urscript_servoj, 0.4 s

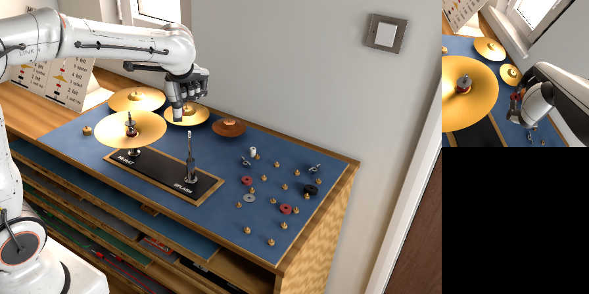R joints 11 -1 111 22 52 -76, 597 3 154, 4 0 -100, 86 51 3, 11, tips 24 43 154, 25 87 156, 9 63 91, -15 60 81, -31 58 74. Torso joints 365. Base. Camera -180 -644 752, 68 45 -58, 56 -83 2
servoj([0.1946, -0.0230, 1.9326, 0.3777, 0.9100, -1.3296])
rq_move(235)
set_thumb([0.024, 0.043, 0.154])
set_index([0.025, 0.087, 0.156])
set_middle([0.009, 0.063, 0.091])
set_ring([-0.015, 0.060, 0.081])
set_little([-0.031, 0.058, 0.074])
set_torso([0.365])
set_base([0.000, 0.000, 0.0000])

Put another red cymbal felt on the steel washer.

servoj([0.0403, -0.2110, 2.0696, 0.3029, 0.9094, -1.1605])
rq_move(255)
set_thumb([0.025, 0.046, 0.153])
set_index([0.025, 0.084, 0.155])
set_middle([0.009, 0.063, 0.092])
set_ring([-0.015, 0.059, 0.081])
set_little([-0.030, 0.058, 0.074])
set_base([0.000, 0.000, -0.0002])
